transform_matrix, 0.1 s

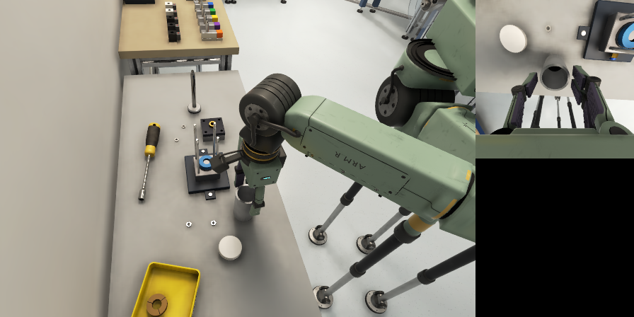R 543 195 76, 0 0 -100, 37 -93 1, 62. Base. Camera 575 513 584, 1 -63 -78, -99 -11 8
matrix: 0.928 0.372 0.004 0.543 0.372 -0.928 -0.004 0.195 0.002 0.005 -1.000 0.076; gripper: 0.062
base: 0.000 0.000 0.000

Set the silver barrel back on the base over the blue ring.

matrix: 0.928 0.373 0.005 0.543 0.373 -0.928 -0.003 0.196 0.003 0.005 -1.000 0.072
